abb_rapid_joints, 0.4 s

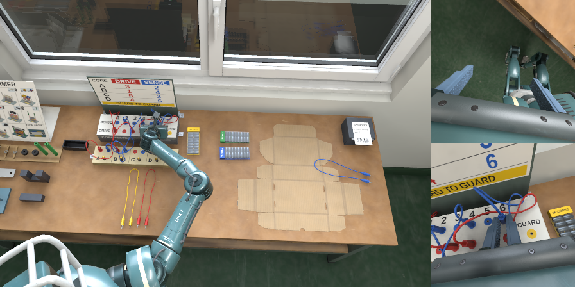R joints 91 49 -107 77 -134 50 -107, 677 -390 868, 69 -27 -67, -37 -93 0, 13. L joints 18 127 25 130 -34 96 -135, 226 271 1116, 0 0 -100, 0 -100 0, 110. Torso joints 314. Base. Camera -117 -360 2196, 42 -16 -89, -34 -94 1
T_ROB_R: MoveAbsJ [90.6,49.0,-106.5,77.5,-133.7,49.9,-106.8], vmax, fine, tool0;
T_ROB_R: g_MoveTo 12.6;
T_ROB_L: MoveAbsJ [18.0,126.5,24.9,129.6,-34.5,95.9,-134.9], vmax, fine, tool0;
T_ROB_L: g_MoveTo 110.0;
Set_torso [314.3];
Set_base [0.0,0.0,0.0];

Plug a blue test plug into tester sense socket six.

T_ROB_R: MoveAbsJ [90.0,47.1,-106.3,72.8,-131.8,48.0,-109.3], vmax, fine, tool0;
T_ROB_R: g_MoveTo 0.0;
Set_base [0.1,0.0,0.0];
